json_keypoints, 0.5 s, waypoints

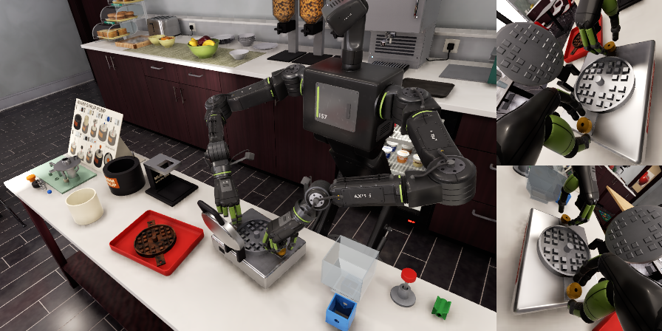R 499 -103 890, 1 1 -100, 51 86 1, 31, tips 14 24 124, 24 70 125, 6 70 125, -10 40 63, -22 39 59. L 497 104 892, -1 2 -100, -73 68 2, 31, tips 14 -24 124, 24 -70 125, 7 -70 125, -10 -41 64, -22 -39 57. Base. Camera 991 568 1626, -54 -64 -54, -72 69 -8
{"right": {"points": [498.8, -104.7, 1010.5, 486.3, -125.3, 890.2, 512.6, -81.5, 890.8], "thumb": [14.4, 23.8, 124.2], "index": [23.5, 69.8, 125.3], "middle": [6.4, 69.9, 125.2], "ring": [-10.0, 40.5, 63.1], "little": [-21.8, 38.7, 58.8]}, "left": {"points": [498.4, 102.3, 1012.1, 478.5, 121.8, 892.7, 515.7, 87.1, 891.7], "thumb": [14.3, -24.1, 123.9], "index": [23.7, -70.0, 124.8], "middle": [6.6, -70.1, 125.1], "ring": [-9.8, -41.2, 64.3], "little": [-21.5, -39.4, 56.8]}, "base": [0.0, 0.0, 0.000]}

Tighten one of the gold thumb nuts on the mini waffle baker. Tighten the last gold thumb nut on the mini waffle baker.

{"right": {"points": [500.6, -104.0, 1009.1, 509.3, -126.5, 888.9, 493.4, -78.5, 889.4], "thumb": [14.5, 23.7, 124.2], "index": [23.5, 69.5, 125.3], "middle": [6.4, 69.6, 125.2], "ring": [-10.0, 40.4, 65.7], "little": [-21.5, 38.8, 59.4]}, "left": {"points": [499.4, 101.3, 1012.9, 473.7, 99.7, 892.9, 524.5, 105.6, 892.8], "thumb": [14.8, -23.5, 123.9], "index": [23.7, -70.1, 124.8], "middle": [6.5, -68.7, 125.0], "ring": [-9.8, -40.8, 65.2], "little": [-21.5, -39.4, 58.8]}, "base": [0.0, 0.3, 0.000]}
